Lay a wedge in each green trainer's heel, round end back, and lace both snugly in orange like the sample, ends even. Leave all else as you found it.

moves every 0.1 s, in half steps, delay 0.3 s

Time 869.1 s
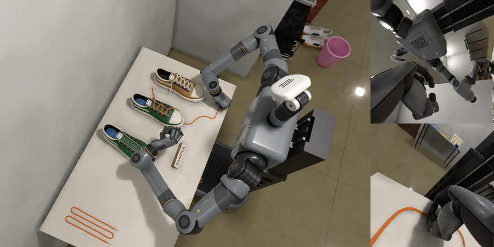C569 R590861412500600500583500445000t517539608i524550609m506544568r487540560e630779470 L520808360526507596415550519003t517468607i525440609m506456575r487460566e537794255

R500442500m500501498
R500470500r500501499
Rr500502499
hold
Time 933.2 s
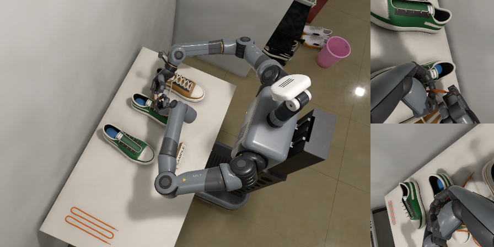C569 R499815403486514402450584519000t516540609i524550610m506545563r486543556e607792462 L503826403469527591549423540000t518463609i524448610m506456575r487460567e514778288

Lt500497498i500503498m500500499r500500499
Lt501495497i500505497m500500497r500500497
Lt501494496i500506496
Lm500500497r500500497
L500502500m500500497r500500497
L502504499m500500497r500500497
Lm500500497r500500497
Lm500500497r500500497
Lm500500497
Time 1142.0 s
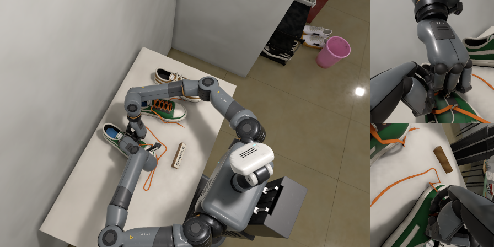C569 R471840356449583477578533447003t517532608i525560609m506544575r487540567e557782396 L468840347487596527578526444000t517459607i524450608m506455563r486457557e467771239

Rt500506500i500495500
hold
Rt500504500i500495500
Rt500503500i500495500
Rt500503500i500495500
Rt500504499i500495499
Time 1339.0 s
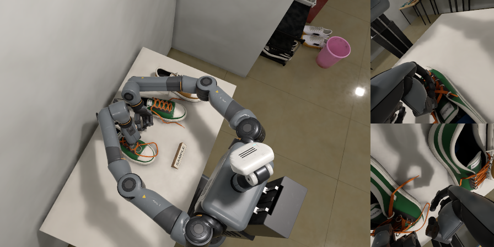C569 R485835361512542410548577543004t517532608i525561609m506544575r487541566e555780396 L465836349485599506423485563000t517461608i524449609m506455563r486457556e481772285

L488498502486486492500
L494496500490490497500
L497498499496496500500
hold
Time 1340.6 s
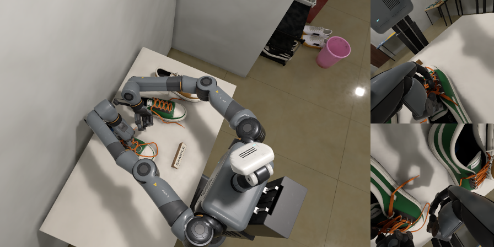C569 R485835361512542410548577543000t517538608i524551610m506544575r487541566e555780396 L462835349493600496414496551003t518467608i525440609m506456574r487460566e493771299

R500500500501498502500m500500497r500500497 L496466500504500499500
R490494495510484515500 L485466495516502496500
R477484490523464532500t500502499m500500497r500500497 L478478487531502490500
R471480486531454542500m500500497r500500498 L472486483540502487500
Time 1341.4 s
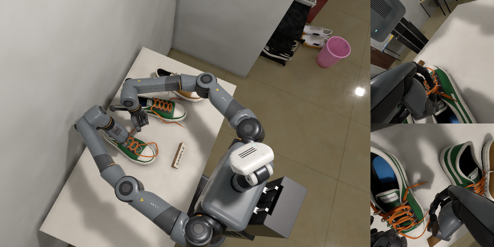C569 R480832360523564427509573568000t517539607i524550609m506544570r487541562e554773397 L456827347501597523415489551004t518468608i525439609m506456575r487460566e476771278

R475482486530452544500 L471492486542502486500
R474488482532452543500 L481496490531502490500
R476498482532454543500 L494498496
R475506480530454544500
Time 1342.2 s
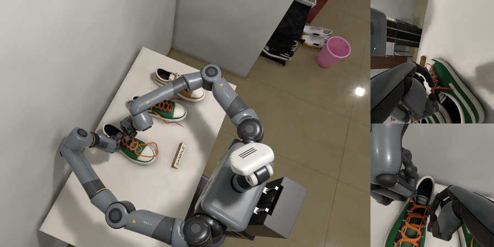C569 R467831354499598483421510560000t517539607i524550609m506544569r487541562e557764401 L450824345513580558414479547004t518468608i525439609m506456575r487460566e471778261

R491534493506490510500
R491528504i500497498
R487514511t501504498i500495497m500500499r500501498
R484502515m500500497
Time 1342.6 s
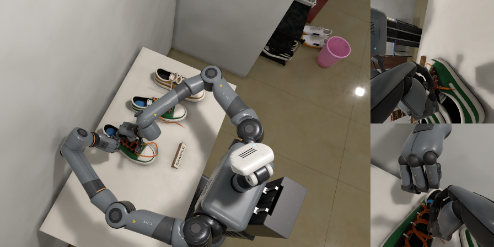C569 R463836351486599492412491546000t517539607i524550609m506544569r487541562e558768401 L450824345513580558414479547004t518468608i525439609m506456575r487460566e471778261

R485496512r500500497 L500500500
R490494508m500500497r500501497
R495498504m500501498
Rm500501498
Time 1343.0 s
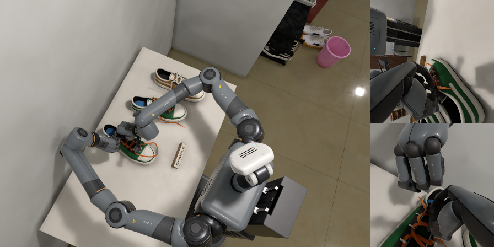C569 R460838354486599492412491547000t517539607i524549608m506544567r487541560e557768400 L449824345513580558414479547004t518468608i525439609m506456575r487460566e471778262

Rr500501499
hold
Rm500500499
hold
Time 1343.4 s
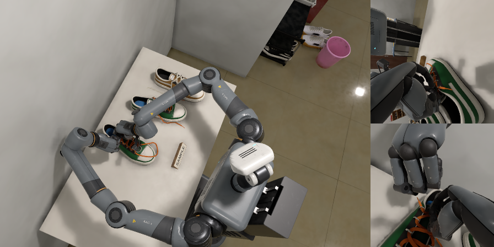C569 R459838354486599492412491547000t517539607i524549608m506545564r486543557e557768400 L449824345513580558414479547004t518468608i525439609m506456575r487460566e471777262

hold
hold
L502520495516500509500
L505538492531500518500
L505546485537498522500
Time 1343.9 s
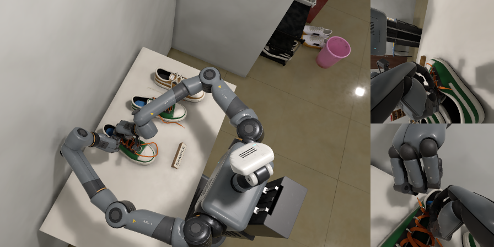C569 R459838354486599492412491547000t517539607i524549608m506545563r486543557e557768400 L450824345513580558414479547004t518468608i525439609m506456575r487460566e471778262

Rt501503499i500497498m500500501 L504542488536498520500
Rt501502500i500498499m500500502r500499502 L503534497527500515500
Rm500500504r500499503 L503526507517500511500
Rr500499503 L501520514
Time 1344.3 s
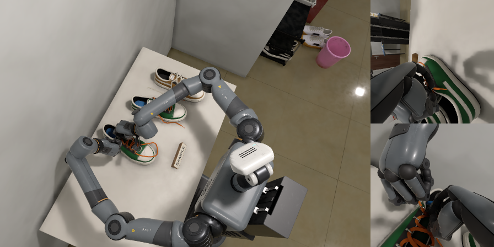C569 R459837354486599492412491547000t517539607i524549608m506545563r486543557e557768400 L450833344501565576419456539004t518468608i525439609m506456575r487460567e472786245

Rm500499503r500499502 L500516517
L499512515
L500508511
L500504506
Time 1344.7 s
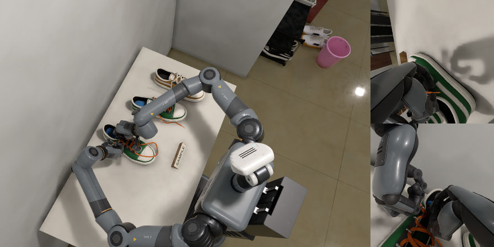C569 R459838354486599492412491547000t517539608i524550609m506545567r487542560e557768400 L450837346498559581421450535004t518468608i525439609m506456575r487460567e473790244

hold
Rt501503499
hold
Rt501503498i500497498m500501499 Lt500497500i500503500
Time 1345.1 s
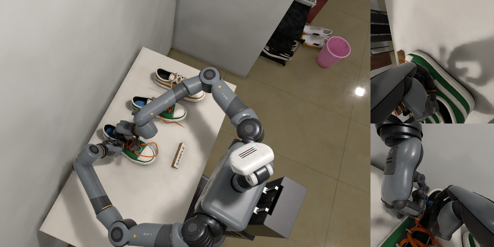C569 R459838354486599492412491547000t517539608i524550609m506544568r487541560e557768400 L450839348498559581421450535004t518468608i525439609m506456575r487460567e474790245

Rt501504498i500496498m500501498r500501499 Lt500494500i500505500
Rr500501498
Rm500500498 Li500505500
Ri500496497m500500498r500500498 Lt500497500i500505500
Rm500500498 Lt500497500i500505500
R502496499t501505498r500501499 Lt500497500i500505500
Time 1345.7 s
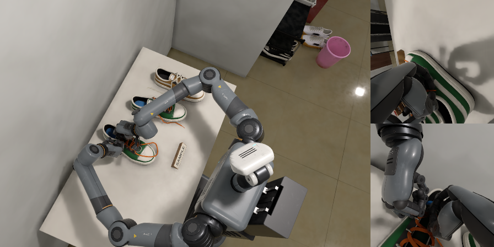C569 R459838354486599492412491547000t517539607i524549609m506545566r487542559e557768400 L450838348498559580421450535000t518463608i525444609m506456575r487460567e474790245

R504478500m500500499r500501499 Lt500496500i500505499
R507458502i500496497 Lt500495499i500505498
R511450500i500495497 Lt500494499
R512450498 L501498497t500497498
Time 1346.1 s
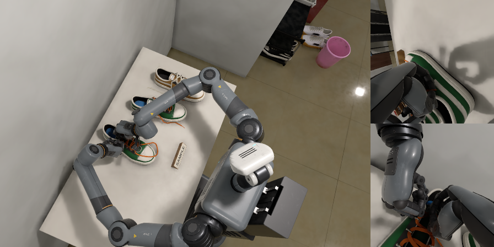C569 R459836354486599491412491547000t517540607i524549608m506545564r486543557e557767400 L450839348498559580421450535000t518461609i524449610m506456575r487460567e474790245

R509450496t502505498 L494490490491496504500t501495497i500505497m500500498r500500498
R509452495i500494497 L485482478480490510500t501493496i499508495m500500497r500500497
R505470496i500495497 L475480475469484514500t501493496
R502490499 L468480474457480517500m500500497r500500497
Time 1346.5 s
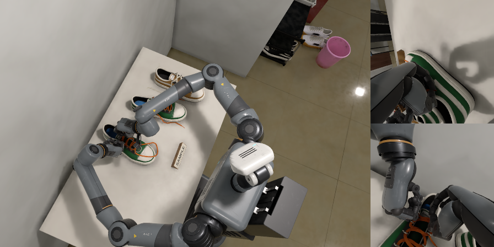C569 R461826354486599492412491547000t516540607i524549608m506545564r486543557e559762402 L450838347498560580421450535000t517459609i524450610m506456575r487460566e473789245

L467476476452478519500m500500497r500500497
Rt501502499i500499499m500501499 L471472479452476521500m500500497
Rt501501499i500500499m500500501r500499501 L481466479452476521500m500500497r500500497
Rm500499503r500499503 L490460480450478521500m500500497
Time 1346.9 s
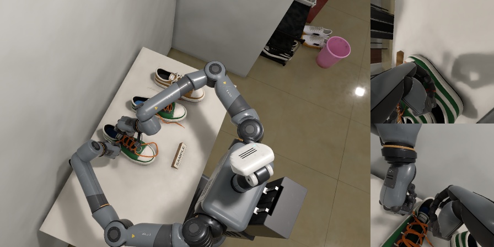C569 R462821353486599492412491547000t517540607i524549608m506545564r486543557e560760403 L444834341481577561422451538000t516459608i524451609m506456571r487460563e469779248

Rm500499504r500499503 L493458483450478521500m500500497r500499497
Rr500499503 L495460487456478519500m500500497
Rm500500502 L497476493472486511500m500500497r500499498
Lm500499498r500499498
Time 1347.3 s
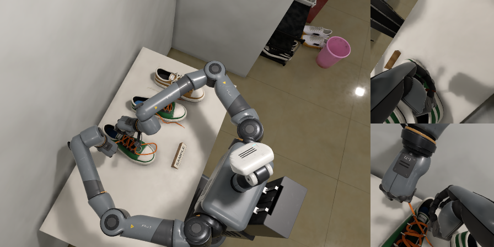C569 R462821353486599492412491547000t517539607i524550608m506544566r487542558e560760403 L439827336460588526423453542000t516459608i524451609m506456567r487459560e468767259

Rm500500501 Lm500499498
L499500498500500500500r500499499
hold
hold
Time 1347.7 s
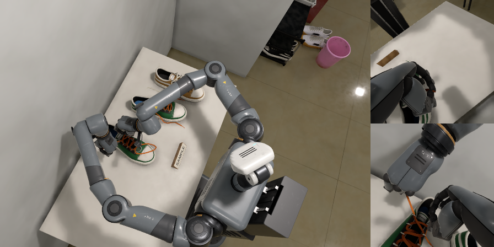C569 R462821354486599491412491547000t517539607i524550608m506544568r487541561e560760403 L438823334453588507422455543000t516459607i524451609m506455564r487458557e469764265

R518504540503520490500i500499499
R534510577508542482500t500499500i500502500m500500502r500500502
R536528582508546482500t500495500i501507500m500500505r500499504
R532548571507538484500t500492501i501510501m500500506r500499505
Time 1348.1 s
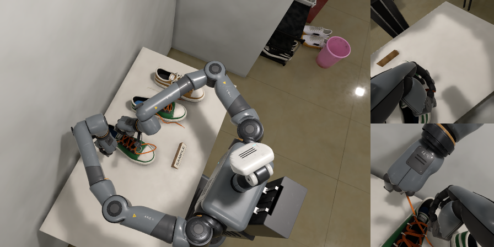C569 R463821354486599492413492548000t517539607i524550608m506544568r487541561e560759403 L438823334453588507422455543000t516459607i524451609m506455563r486457556e469764265

R521566548504526488500i501509501r500499504
R512576525503514492500
R505582509
R503576501i500500499
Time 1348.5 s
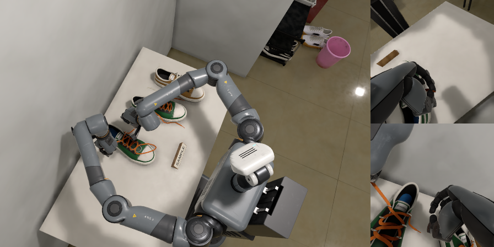C569 R470829371498600499431499572000t517534607i525558609m506544574r487540565e561761403 L438823334453588507422455543000t516459607i524451609m506455563r486457556e469764265

R500546500t501501500i500499500 L502498499
Ri500499500
hold
hold
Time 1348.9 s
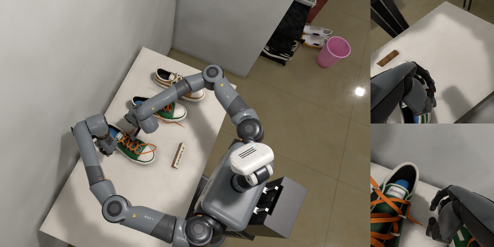C569 R472846373500600500433500575005t517531608i525561609m506544575r487540566e559768402 L438823334453588507422455543000t516459607i524451609m506455563r486457556e469764265

hold
R499530496
R495558493500498500500
R497562493
R499546496
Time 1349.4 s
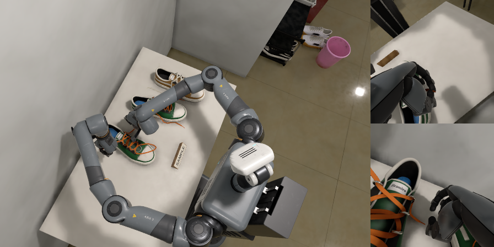C569 R471846373500600500433500575003t518532608i525561609m506544575r487540566e559769401 L438823334453588507422455543000t516459607i524451609m506455563r486457556e469764265

R499524498
hold
hold
hold
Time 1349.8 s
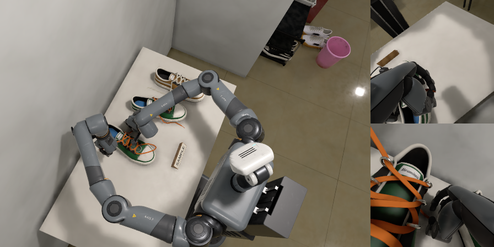C569 R471858372500600500433500574003t518532608i525561609m506544575r487540566e557774399 L438823334453588507422455543000t516459607i524451609m506455563r486457556e469764265

R500502500
R500506500
R500508500
R500510500
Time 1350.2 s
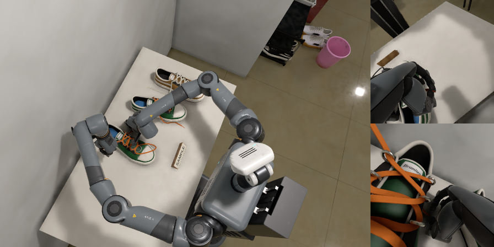C569 R471859372500600500433500574003t518532608i525561609m506544575r487540566e557774399 L438823334453588507422455543000t516459607i524451609m506455563r486457556e469764265

R502512499
R500500500
hold
R500500500
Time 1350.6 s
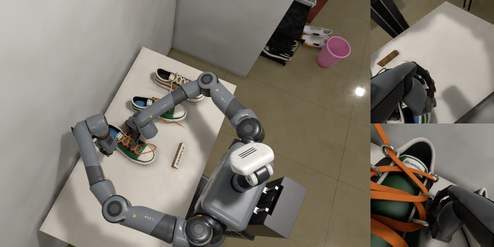C569 R471860372500600500433500574003t518533607i525560609m506544575r487540566e557775398 L438823334453588507422455543000t516459607i524451609m506455563r486457556e469764265

hold
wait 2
Rt500499500i500499500
Rt500504500i500495500
hold
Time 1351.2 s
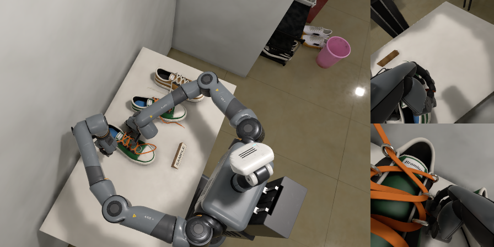C569 R471860372500600500433500574003t518533608i525560609m506544575r487540566e557775398 L438823334453588507422455543000t516459607i524451609m506455563r486457556e469764265

Ri500495500
Rt500503500i500495500
Rt500503500i500495500
Rt500503500i500495500
Rt500504500i500495499
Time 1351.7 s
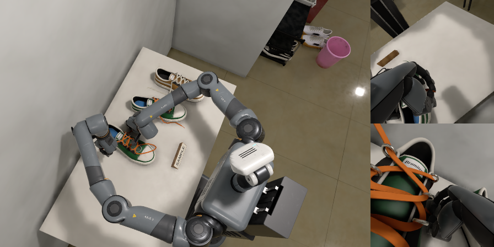C569 R471860372500600500433500574000t518536608i525555609m506544575r487540566e557775398 L438823334453588507422455543000t516459607i524451609m506455563r486457556e469764265

Rt500505499i500495498
Rt500501499i500498499
Rt500504498i500495497m500500499r500500499
Rt500506496i499493495m500500497r500500497
Rt501507496
Rm500500497r500500497
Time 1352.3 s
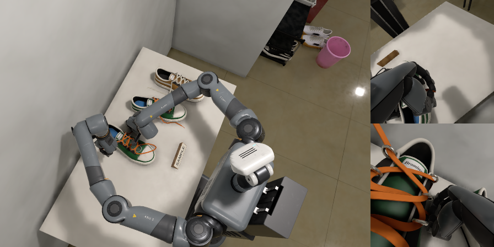C569 R471860372500600500433500574000t518537608i524551610m506544574r487540565e557775399 L438823334453588507422455543000t516459607i524451609m506455563r486457556e469764265

Rm500500497r500500497
Rm500500497
Rm500500497r500500497
Rm500500497r500500497
R502490499m500500497
R502474499500498500500m500500497r500501498
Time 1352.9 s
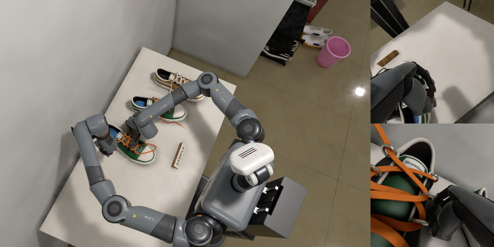C569 R471860372500600500433500574000t518538608i524551609m506544569r487540561e557775398 L438823334453588507422455543000t516459607i524451609m506455563r486457556e469764265

R500452500m500500497
R500436500r500501499
R500446500m500501498r500501499
R500474500r500501499
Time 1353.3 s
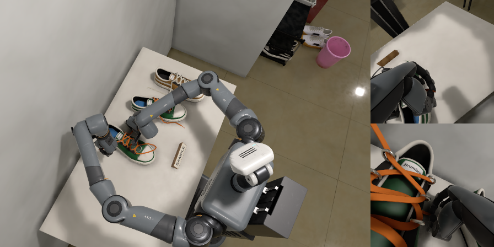C569 R471856372500600500432500573000t518538608i524551609m506544566r487541558e558772400 L438823334453588507422455543000t516459607i524451609m506455563r486457556e469764265

Rr500501499
Rr500501499
hold
R499474498502508499500
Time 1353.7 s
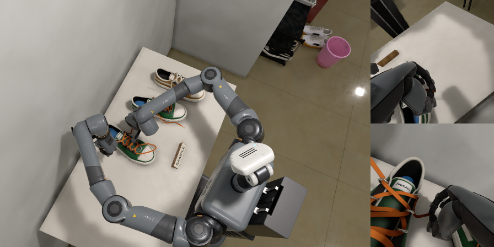C569 R471848372500600500432500573000t518538608i524551609m506545563r487542557e559768401 L438823334453588507422455543000t516459607i524451609m506455563r486457556e469764265

R499436498506518498500
R503420503507522495500
R509428512507520495500
R516448524507516497500 L497500486502496499500
